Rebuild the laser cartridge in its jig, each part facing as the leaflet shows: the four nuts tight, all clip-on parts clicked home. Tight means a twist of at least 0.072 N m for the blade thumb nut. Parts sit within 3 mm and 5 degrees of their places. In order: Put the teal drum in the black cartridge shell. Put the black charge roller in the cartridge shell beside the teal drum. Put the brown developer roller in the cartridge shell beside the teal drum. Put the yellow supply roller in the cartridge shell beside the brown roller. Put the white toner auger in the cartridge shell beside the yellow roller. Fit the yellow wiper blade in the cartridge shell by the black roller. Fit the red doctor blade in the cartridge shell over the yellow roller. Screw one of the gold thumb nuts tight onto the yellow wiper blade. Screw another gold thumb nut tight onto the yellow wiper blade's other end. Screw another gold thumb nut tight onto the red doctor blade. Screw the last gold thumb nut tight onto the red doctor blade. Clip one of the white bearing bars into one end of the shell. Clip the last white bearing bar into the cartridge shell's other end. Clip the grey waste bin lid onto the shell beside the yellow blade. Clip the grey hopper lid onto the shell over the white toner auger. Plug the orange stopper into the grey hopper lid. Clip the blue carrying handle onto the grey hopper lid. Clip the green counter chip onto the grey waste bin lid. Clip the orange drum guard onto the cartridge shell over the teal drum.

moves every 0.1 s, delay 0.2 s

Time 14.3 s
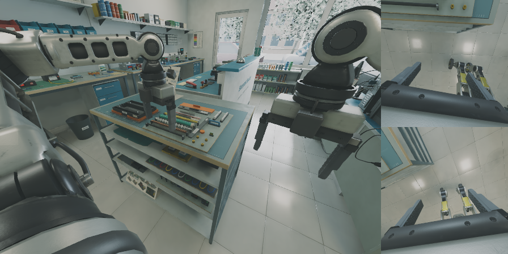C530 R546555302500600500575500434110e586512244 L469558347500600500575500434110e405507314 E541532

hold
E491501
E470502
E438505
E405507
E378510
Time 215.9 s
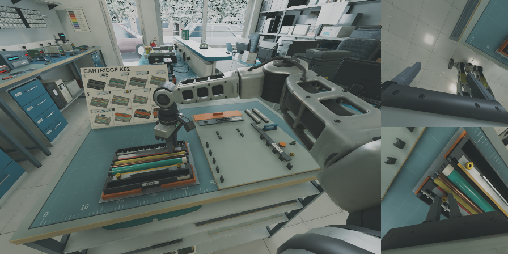C536 R477595340500600500462500407019e547526328 L375556253500600500591500542110e379505181 E475537

R500500500500501500490
hold
hold
hold
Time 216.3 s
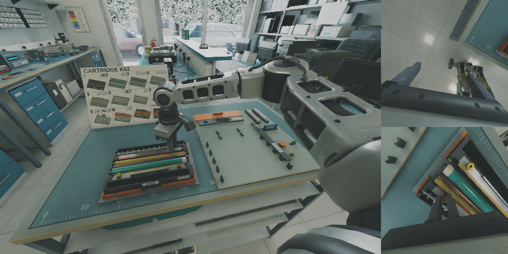C536 R477595340500600500462500408013e547526328 L375556253500600500591500542110e379505181 E475537

R500500500500504500500
R500500500500523500500
R500500500500543500500e498498500
R500500500500553500500
R500500500500555500500e500494499
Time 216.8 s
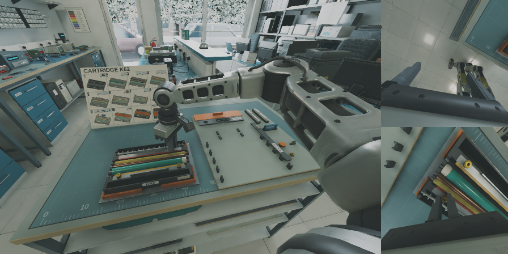C536 R477595340500600500441500419013e547526328 L375556253500600500591500542110e379505181 E475537

R500500500500555500500
R500500500500555500500
R500500500500555500500e498497500
R500500500500555500500
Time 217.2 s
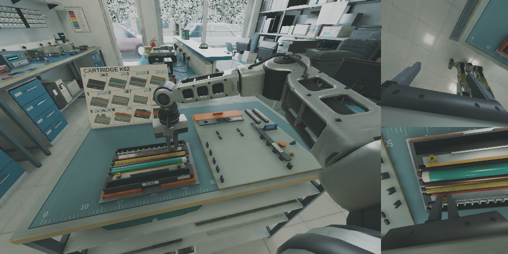C536 R477595340500600500400500499013e546524328 L375556253500600500591500542110e379505181 E475537

R500500500500555500500e499494499
R500500500500555500500
R500500500500555499500
R500500500500555499500e497494499
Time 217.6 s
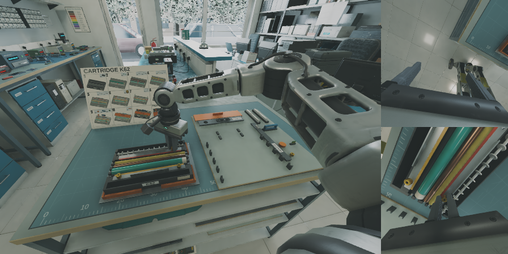C536 R477595341500600500424500565013e546522327 L375556253500600500591500542110e379505181 E475537

R500500500500555500500
R500500500500555500500
R500500500500555500500e498495499
R500500500500555500500
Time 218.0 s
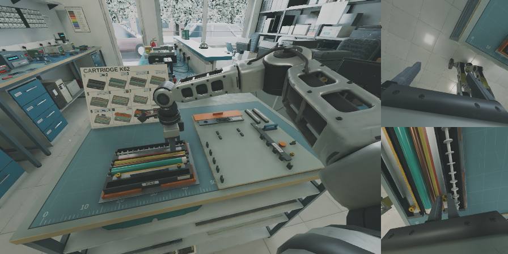C536 R477595341500600500497500600013e545521327 L375556253500600500591500542110e379505181 E475537

R500500500500555500500e498494499
R500500500500555500500
R500500500500555500500e496494499
R500500500500555500500
